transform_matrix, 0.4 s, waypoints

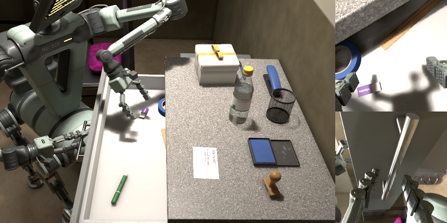R 377 -115 747, 20 97 -16, -14 -14 -98, 44. L 457 120 807, 54 23 -81, 39 -92 1, 116. Camera 1228 -581 1704, -51 56 -66, 72 69 4
right matrix: 0.969 -0.137 0.204 0.377 -0.222 -0.138 0.965 -0.115 -0.104 -0.981 -0.164 0.747; gripper: 0.044
left matrix: 0.742 0.395 0.541 0.457 0.322 -0.919 0.228 0.120 0.587 0.005 -0.809 0.807; gripper: 0.116

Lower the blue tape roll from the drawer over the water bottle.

right matrix: 0.969 -0.136 0.204 0.376 -0.222 -0.138 0.965 -0.120 -0.104 -0.981 -0.164 0.748
left matrix: 0.571 0.617 0.542 0.460 0.448 -0.787 0.424 0.172 0.688 0.000 -0.726 0.784
